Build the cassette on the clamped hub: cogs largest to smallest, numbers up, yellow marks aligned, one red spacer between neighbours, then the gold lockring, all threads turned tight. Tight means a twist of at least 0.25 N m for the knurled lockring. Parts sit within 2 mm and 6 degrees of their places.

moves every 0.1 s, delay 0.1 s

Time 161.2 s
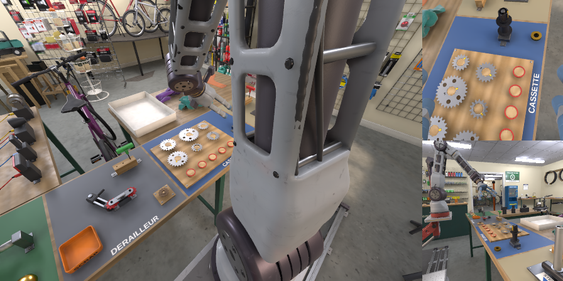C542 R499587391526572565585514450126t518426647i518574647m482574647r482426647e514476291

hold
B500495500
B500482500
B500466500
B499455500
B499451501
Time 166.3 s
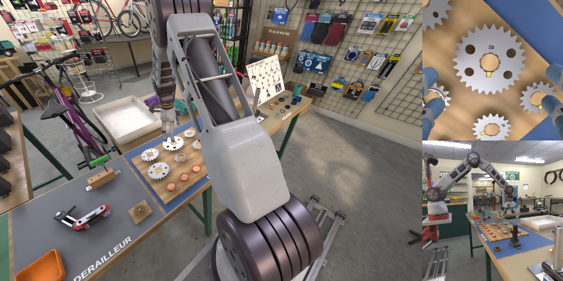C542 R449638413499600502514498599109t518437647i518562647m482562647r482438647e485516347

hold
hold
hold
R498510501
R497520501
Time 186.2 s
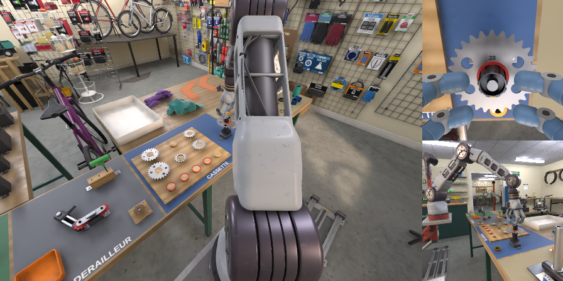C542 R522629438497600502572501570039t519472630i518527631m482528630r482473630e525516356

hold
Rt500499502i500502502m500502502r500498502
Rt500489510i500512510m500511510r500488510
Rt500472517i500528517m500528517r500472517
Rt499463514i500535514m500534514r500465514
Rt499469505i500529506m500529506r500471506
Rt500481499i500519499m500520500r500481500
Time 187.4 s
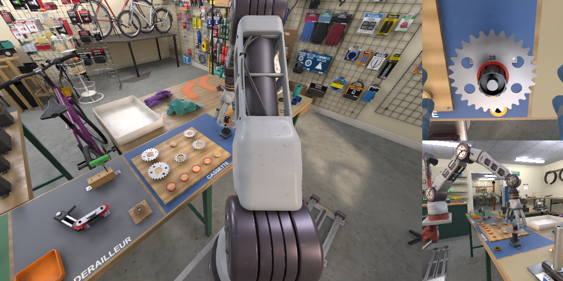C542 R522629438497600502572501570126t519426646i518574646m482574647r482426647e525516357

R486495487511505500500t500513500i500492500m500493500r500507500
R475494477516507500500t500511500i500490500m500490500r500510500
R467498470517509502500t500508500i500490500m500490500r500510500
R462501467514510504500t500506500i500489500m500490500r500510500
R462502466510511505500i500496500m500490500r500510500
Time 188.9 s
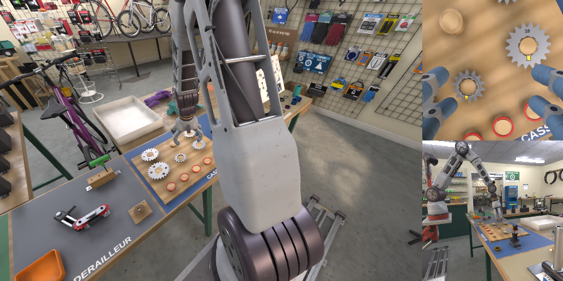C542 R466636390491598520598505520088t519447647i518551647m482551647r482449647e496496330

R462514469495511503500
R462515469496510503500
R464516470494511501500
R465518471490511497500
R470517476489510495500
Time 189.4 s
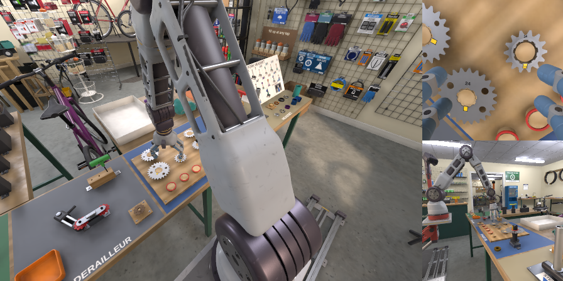C542 R448643374492599512600508501091t519447647i518553647m482554647r482446646e481501328

R478515483491508494500
R488511491494505496500
R495506497497502498500
hold
R500500500
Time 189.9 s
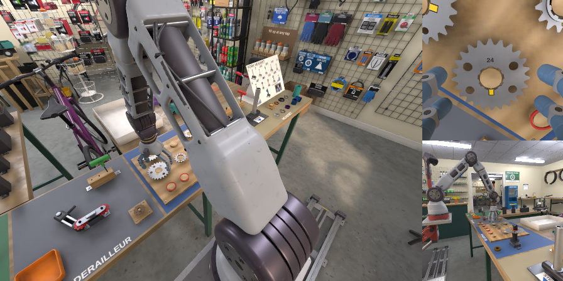C542 R440649367500600500599500490091t519447647i518553647m482554647r482446646e473507330

hold
R500503499
R499509498
R499514498
R499515499
R500512499
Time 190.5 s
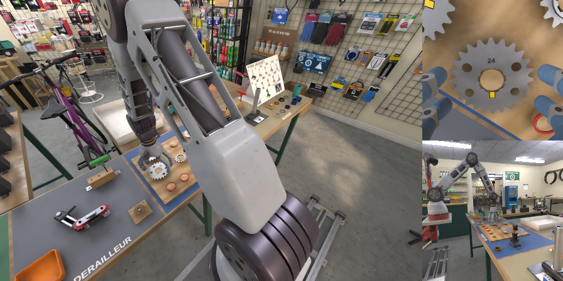C542 R440654366500600500600500490091t519447647i518553647m482554647r482446646e471510332

R500507500
R500503500
hold
hold
Rt500503500i500499500m500499500r500502500
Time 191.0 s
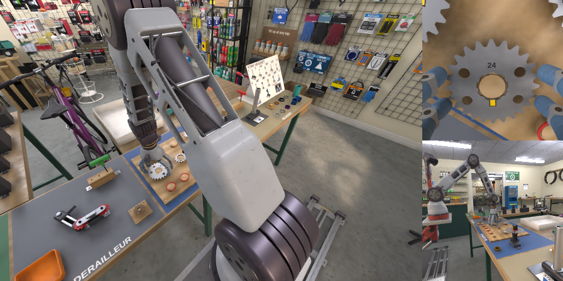C542 R439656366500600500600500490089t519448647i518553647m482553647r482447646e470511333

Rt500507500i500495500m500496500r500506500
Rt500502500i500492500m500492500r500509500
Rt500499500i500501500m500489500r500511500
Rt500502500i500496500m500496500r500505500
Rt500507500i500490500m500492500r500509500
Rt500509500i500487500m500492500r500510500
Rt500509500i500488500m500490500r500512500
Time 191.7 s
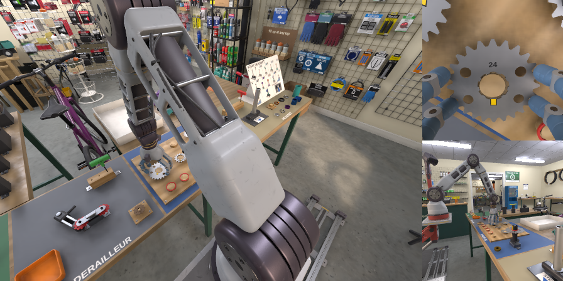C542 R439656366500600500600500490079t519452647i518547647m482547647r482454646e470511332

Rt500507500i500487500m500488500r500513500
Rt500506499i500486499m500487499r500515499
Rt500507499i500484499m500485499r500517499
R500501500t500508499i500483499m500484499r500518499
R501495501t500509499i500481498m500482498r500520498
R502488502t500510499i500480498m500481498r500521498
R508478507500497500500t500511499i500479498m500480498r500523498
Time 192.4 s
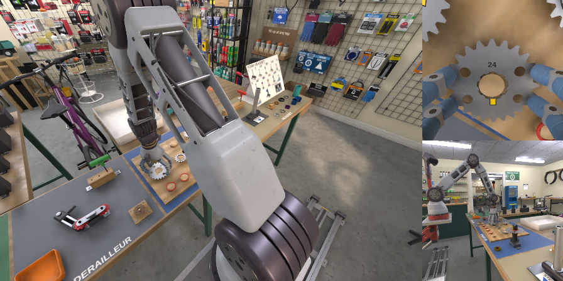C542 R440654366500600500600500490074t519456647i518547647m482546647r482453646e472509331

R514471512500494500500
R523468519500492500500
R529470525500490500500
R534474530499489500500
R536477531499488500500
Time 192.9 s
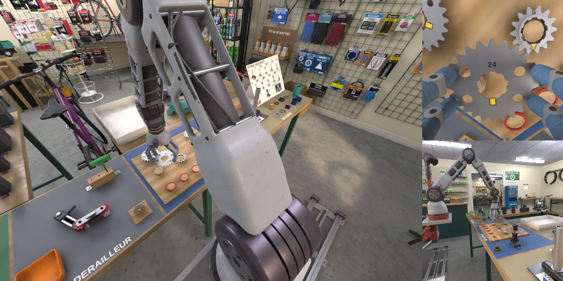C542 R453638378500600500600500506074t519456647i518547647m482546647r482454647e486500331

R537480532500489500500
R537483532501489500500
R538485532500489500500
R538486533500489500500
R539488533500489499500
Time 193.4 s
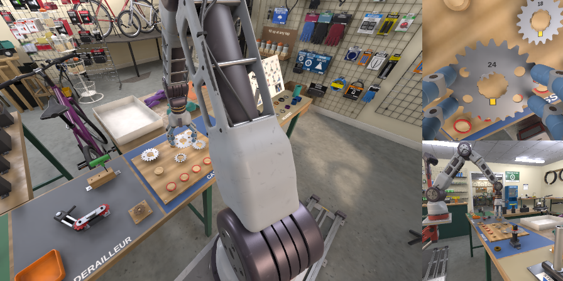C542 R474629396499600500596501528074t519456647i518547647m482546647r482454647e499498335

R539489533500489499500
R539490533500489500500
R539491533500488500500
R540493533500488500500
R540494534501489500500
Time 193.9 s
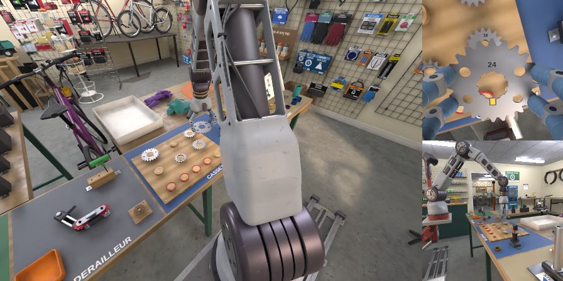C542 R495623414499600499588501548074t519456647i518547647m482546647r482454647e511502343

R540495534501489500500
R539496534500489499500
R538499533500489499500
R536502530500489500500
R529506524500491500500
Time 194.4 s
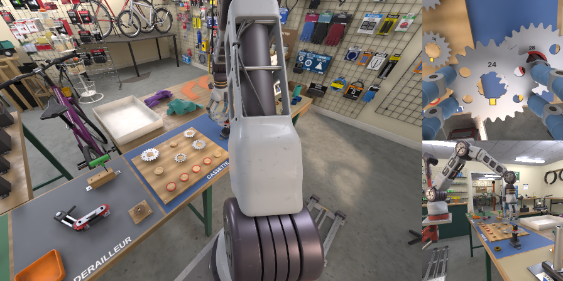C542 R516622433500600499576501565074t519456647i518547647m482546647r482454647e521511352

R520509518501493500500
R510511509
R504511503
R500508500
R500505500
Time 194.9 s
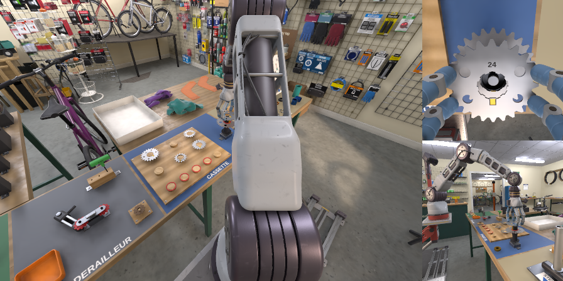C542 R522628438500600500571500570074t519456647i518547647m482546647r482454647e524516357

hold
hold
hold
R500500500500499499500
R500500500499498498500
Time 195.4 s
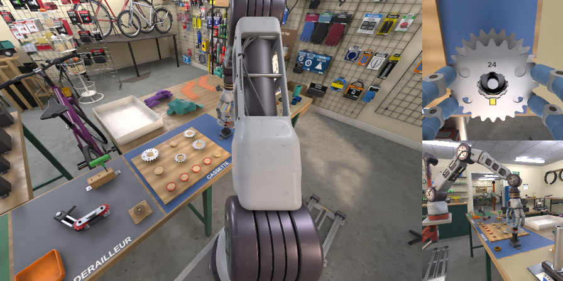C542 R522628438500600500571500570074t519456647i518547647m482546647r482454647e523516357

R500501500499499498500
hold
R499502500
R499504500
R500505500
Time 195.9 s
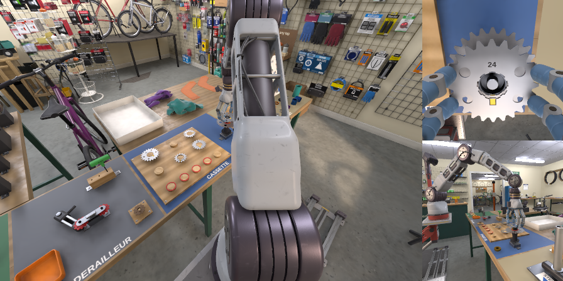C542 R522630438502600499570499571074t519456647i518547647m482546647r482454647e523517358

R500505500
R500505500500500501500
R500504500
R500504500501500501500
R500505500501500501500
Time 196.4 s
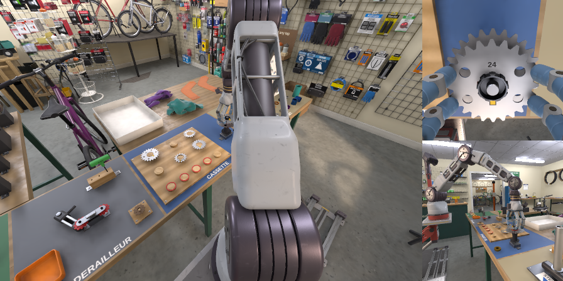C542 R522632438501600500570500571074t519456647i518547647m482546647r482454647e523518359

R500505500
R500505500
R500504500
R500505500
R500504500
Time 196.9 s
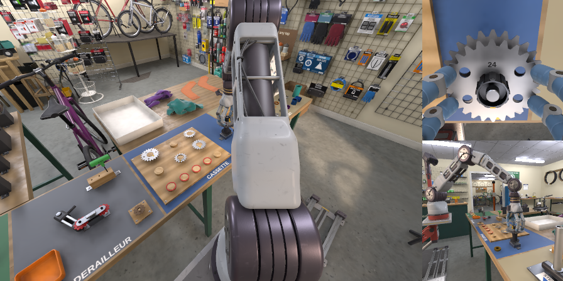C542 R522635438500600500570500571074t519456647i518547647m482546647r482454647e523519359

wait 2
Rt500510499r500522497
Rt500503501i500486500m500487500r500516500
Rt500493503i500501503m500502503r500500503
Rt500479502i500516502m500517502r500485502
Rt500472499i500523500m500523500r500478500
Rm500519498
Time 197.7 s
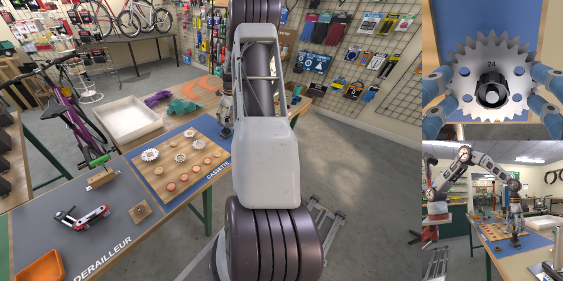C542 R522635438500600500570500571097t519442650i518555650m482555650r482446649e523520360

Ri500515497m500514497r500485497
Rt499496499
Ri500505499r500495499
hold
R500499499
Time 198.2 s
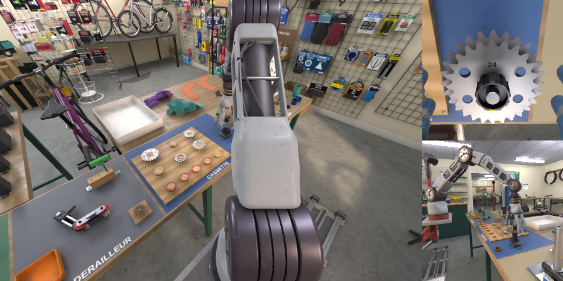C542 R522635438500600500570500571126t518426647i518574647m482573647r482426647e523520360

R499491497
R497483494501500501500
R492480484507500501500
R487483473514500500500t500502500i500498500m500498500r500502500
R483490464517500500500t500506500i500495500m500495500r500505500
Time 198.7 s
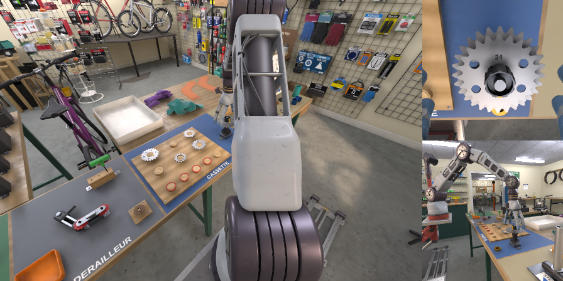C542 R519628431500599511570492571126t518426647i518574647m482573647r482427647e522508350

R481499461516500501500t500509500i500492500m500492500r500508500
R481505461512500502500t500510500i500490500m500490500r500510500
R481509462506500502500t500510500i500490500m500490500r500510500
R482513463500500502500t500507500i500490500m500489500r500510500
R483514464496500501500t500505500i500489500m500489500r500510500
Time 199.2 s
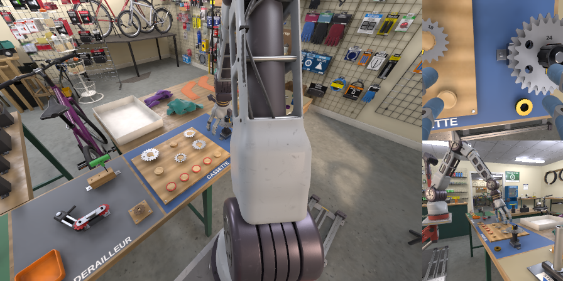C542 R510630413497596529571482568104t518440647i518560647m482560647r482440647e517495336

R483516466493500500500t500505500i500489500m500489500r500511500
R482518467491500500500t500506499i500489499m500489499r500511499
R483520467492500500500t500507499i500489496m500489494r500511496
R484521468493501500500t500508500i500489492m500489490r500511492
R486522471492501500500t500508499i500490488m500489487r500510488
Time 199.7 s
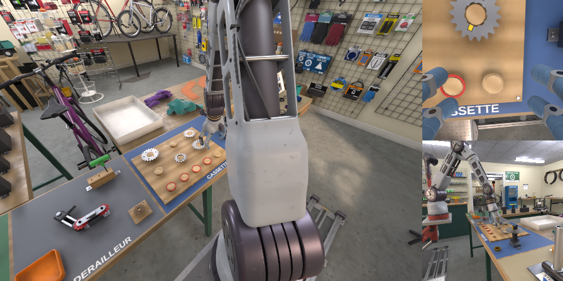C542 R501640393497599517571490570077t518450646i518543645m482541643r482457645e511497337

R488522476491500499500t500509495i500490487m500491489r500510487
R491519483490500498500t500509491i500496493m500496493r500504493
R494515490491500498500t500509489i500496496m500497498r500504496
R497509495494500499500t500509489
Rt500506498m500497500
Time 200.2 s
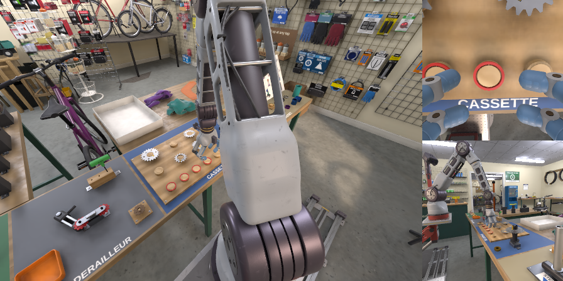C542 R496650383500600501572499570050t518465636i518531631m482531631r482469631e506503342

Rt500502503i500493498m500493498r500507498
Rt500497501i500499500m500501500r500501500
R500501500t500501495i500499500m500501500r500501500
R500510500t500504495i500500501m500500501r500500501
R500520500
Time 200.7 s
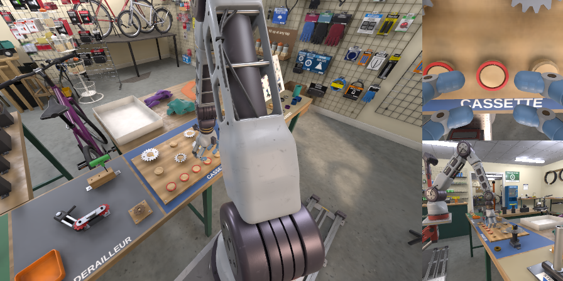C542 R495651383500600500572500570043t518468632i518528630m482528630r482472630e506504344

R501525500t500503499r500501500
R501523500t500502499i500498499m500498499r500502499
R500515500t500504499i500494498m500495498r500506498
R499506500t500501500i500499500m500499500r500501500
R500502500i500501501m500501501r500499501
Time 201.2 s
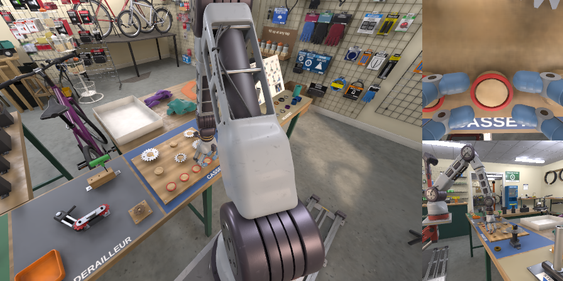C542 R496661383500600500572500570033t518474630i518524629m482524630r482476629e505510350

Ri500503501
hold
Rt500502500i500498500m500498500r500502500
Rt500506500i500495500m500495500r500505500
Rm500495500
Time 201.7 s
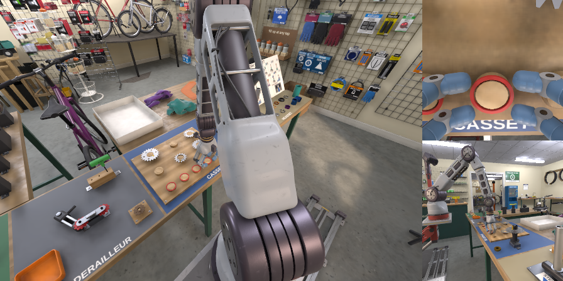C542 R496662383500600500572500570032t518476630i518524630m482524631r482476630e505511350

Rt500504500i500495500m500495500r500505500
Rt500502500i500496500m500496500r500504500
Rt500497500i500499500m500499500r500501500
Rt500500499i500497498m500496498r500503498
Ri500496497m500494497r500505497
